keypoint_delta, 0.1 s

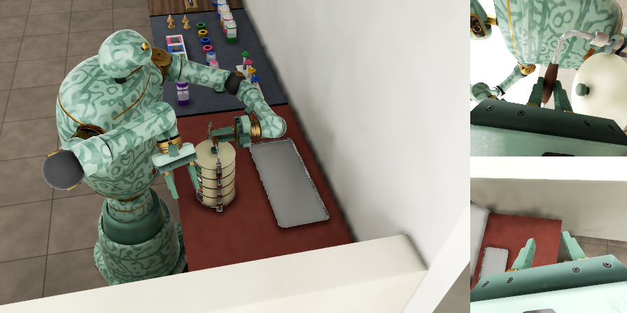R -123 949 806, 29 82 -48, -86 0 -52, 54. L -52 1047 1132, -98 5 -20, 5 100 0, 21. Base. Camera 2134, 1 71 70, 100 -2 0

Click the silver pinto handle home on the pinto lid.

R500500500 L500504500499479500501520501 B500500500
